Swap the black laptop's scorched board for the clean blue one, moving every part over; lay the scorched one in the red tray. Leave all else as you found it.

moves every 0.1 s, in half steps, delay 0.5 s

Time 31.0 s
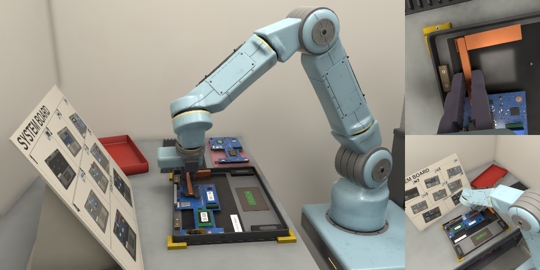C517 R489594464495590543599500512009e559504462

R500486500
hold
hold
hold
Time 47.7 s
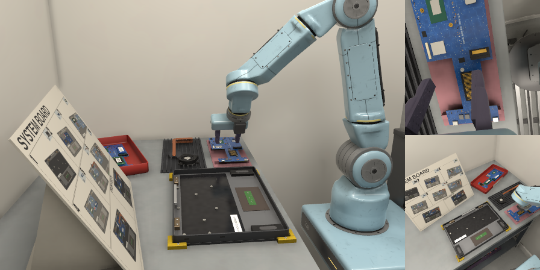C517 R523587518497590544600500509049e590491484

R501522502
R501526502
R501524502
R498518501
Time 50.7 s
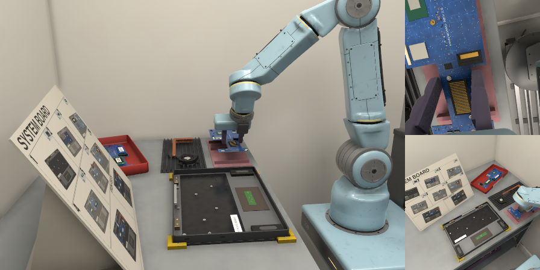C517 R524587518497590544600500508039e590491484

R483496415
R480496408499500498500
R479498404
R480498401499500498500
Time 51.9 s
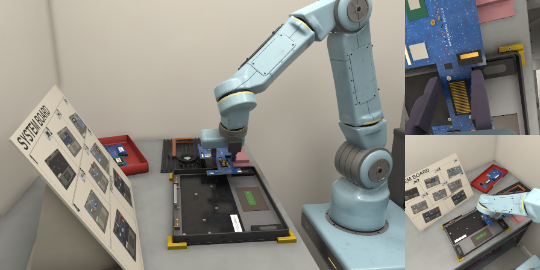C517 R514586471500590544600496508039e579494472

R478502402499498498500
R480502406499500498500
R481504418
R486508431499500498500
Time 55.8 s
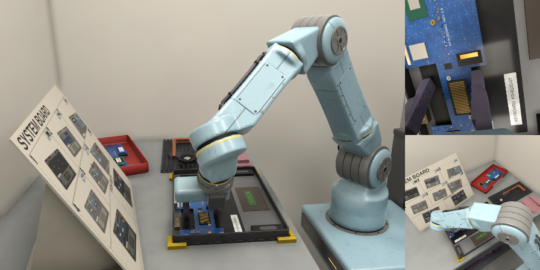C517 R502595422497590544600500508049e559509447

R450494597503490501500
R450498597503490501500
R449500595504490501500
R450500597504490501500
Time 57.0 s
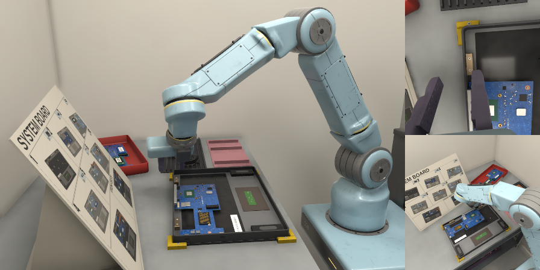C517 R479585467489587547597500524038e555505466

R420504564503492501500
R427508560503494501500
R434512555503494501500
R440514549503494501500
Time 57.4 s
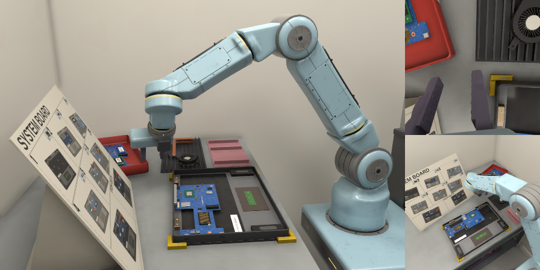C517 R464585485486586549595499530038e545511472

R456512538501496502500
R474508523501498502500
R489504512501498502500
R497502503
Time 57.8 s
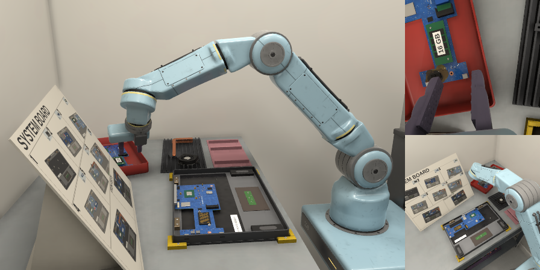C517 R449586497483586549594499534038e536518476

hold
R499500498
R500502500
R500510500
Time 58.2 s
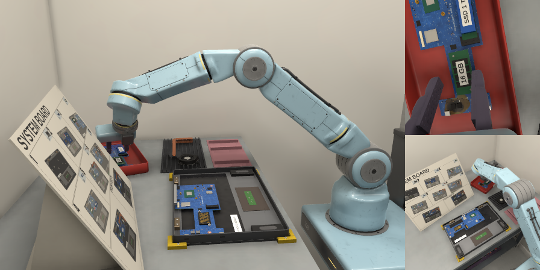C517 R439589506481585549593499537038e529526481

R500520500
R499526498
R499524498
R500518500
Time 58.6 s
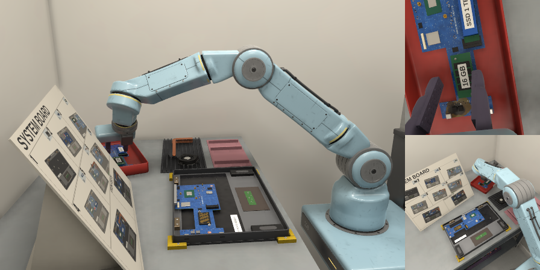C517 R439589506480585549593500538038e529526481

R500514500
R497508499
hold
R497500499
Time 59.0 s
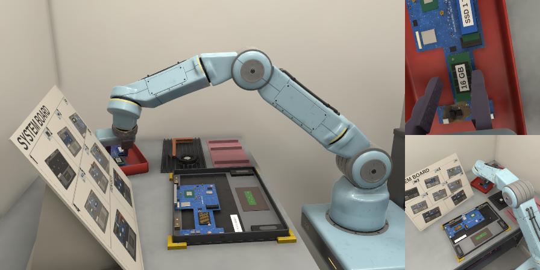C517 R438594506480585549593500538038e528527481

R498500501500500500484
hold
hold
hold
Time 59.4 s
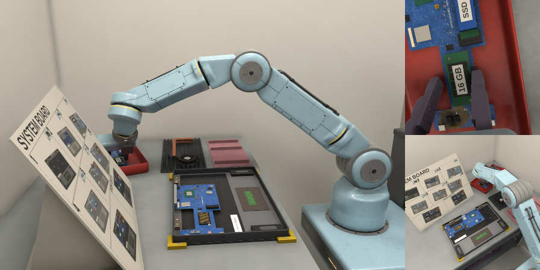C517 R438596506480585549593500538038e527528480

hold
R500494500
R500486500500500500490
R500476500
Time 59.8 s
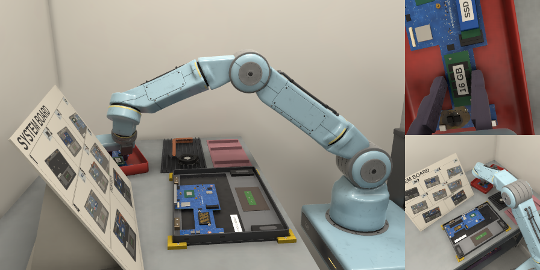C517 R438596506480585549593500538029e527528480

R502470499
R502468499
R500472500
R500484500
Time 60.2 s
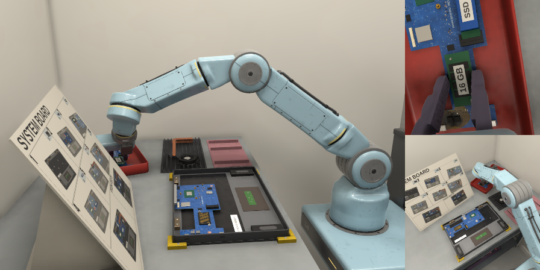C517 R438596506480585549593500538029e527528481

hold
hold
hold
R510500492500502500500
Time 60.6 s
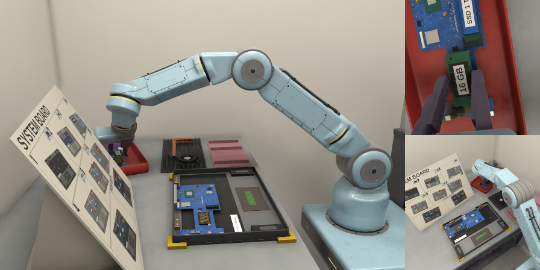C517 R438590506480585549593500538029e528526481

R522498484
R544494469500504500500
R563494456
R576494443500506500500
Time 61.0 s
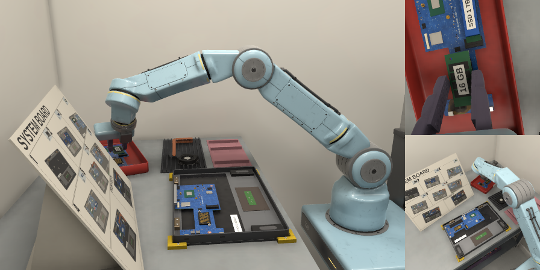C517 R438588506480585549593500538029e529526481

R579494438500508500500
R579494432499508498500
R577496426499508498500
R572498424500508500500
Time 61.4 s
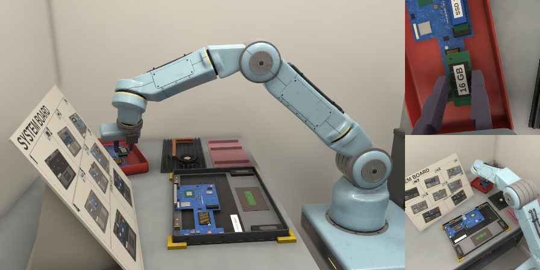C517 R447587499481585550593500536029e536519477

R569498421500508500500
R564498418499508498500
R558500414499508498500
R555502410500508500500
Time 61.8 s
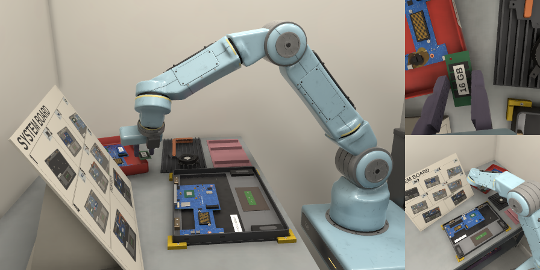C517 R462586487484585550595500531029e545511472

R550502410500508500500
R548502409499510498500
R543504406501510497500
R540504405500510500500
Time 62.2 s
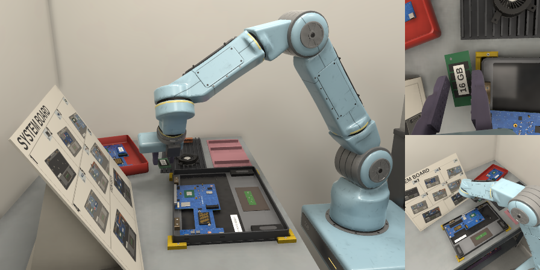C517 R477585469487585551597500525029e554506465

R540506403500510500500
R539504407500508500500
R537506408500508500500
R533510422500508500500
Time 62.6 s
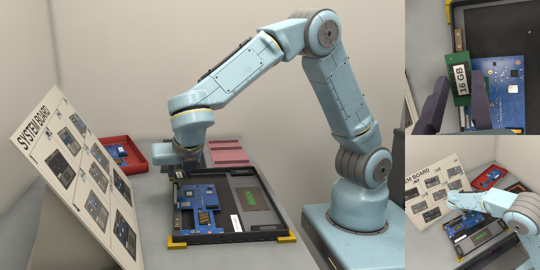C517 R489586447491585552598499518029e559506455

R525516441499506498500
R514520466
R506522485
R501514497
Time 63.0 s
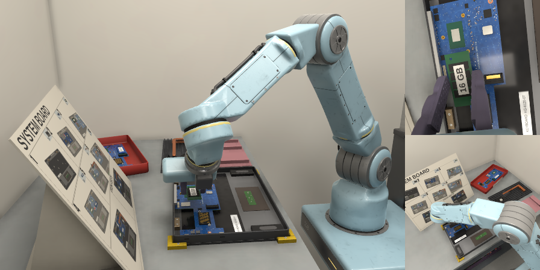C517 R498587425494585553599500511029e559509446

hold
hold
hold
R498506501
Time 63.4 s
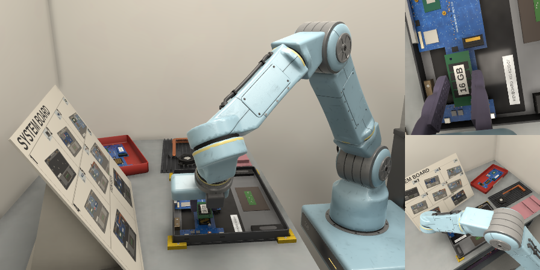C517 R501590417496585553600499508029e559512441

R498510501
R500510500
R502508499
R500506500
R500504500
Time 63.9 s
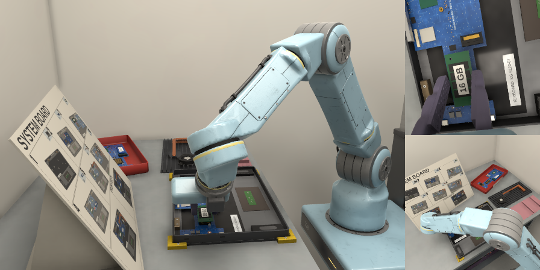C517 R501592417496585553600499508029e558513440

hold
hold
R500500500500500500510
R500500500500500500509
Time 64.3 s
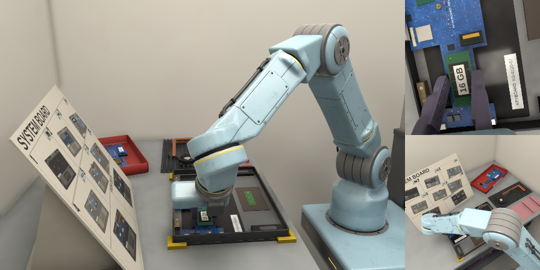C517 R502594417496585553600499509029e558513440

hold
hold
hold
hold
R500492500
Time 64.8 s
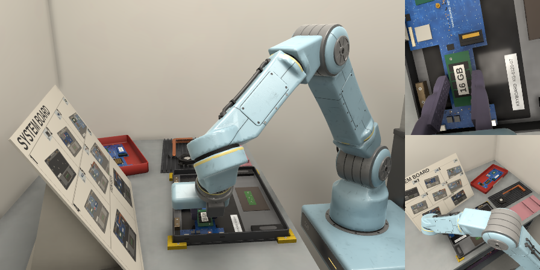C517 R502594417496585553600499508031e558513440

R503482501
R500464506
R493454517
R476466550500496500500
R461486580500494500491
R453498595500492500500
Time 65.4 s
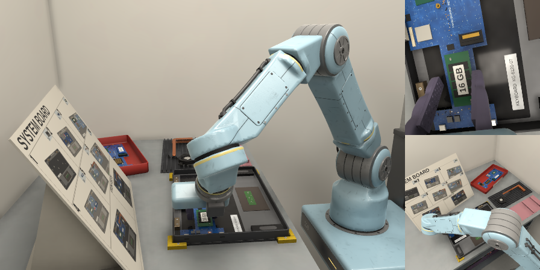C517 R502593417496585553600499509038e558512440

R453500593500492500500
R453500595500492500500
R453500595500492500500
R453500595501492502500
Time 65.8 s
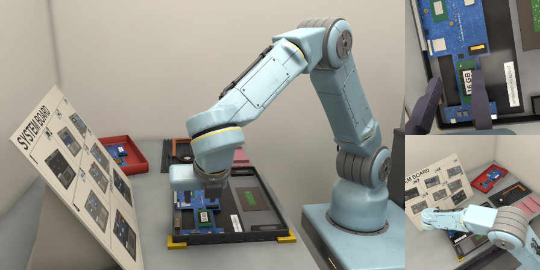C517 R499585422495585553600500510038e560510444

R453500593501494502500
R453500593500494500500
R453500593500492500500
R451500594500492500500
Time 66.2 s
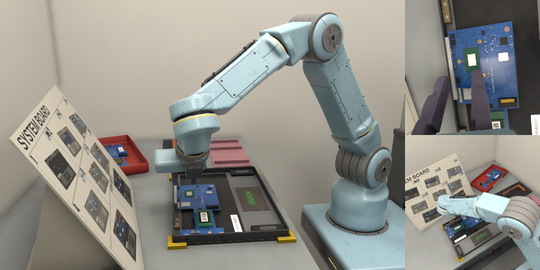C517 R489585443493585552599499516029e558507454

R448500591500492500500
R443500588501492502500
R442500586501492502500
R438500588500494500500
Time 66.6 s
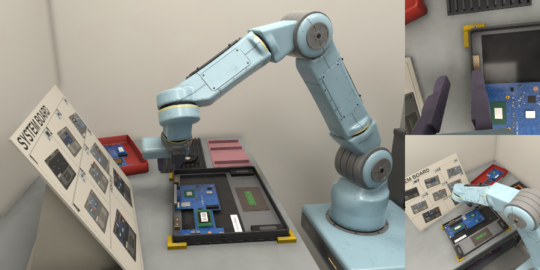C517 R478585464490585552598499521029e554506462

R436498586500494500500
R434500583500492500500
R434500583501492502500
R438504579501494502500
